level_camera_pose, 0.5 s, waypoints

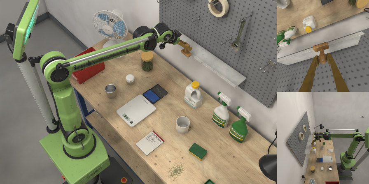R 213 1284 1308, 56 75 34, -51 -1 86, 27. Camera 1760, -4 79 61, 100 5 0
R553821577556575534449499586027

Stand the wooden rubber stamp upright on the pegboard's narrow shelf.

R578822580557574534449500586016
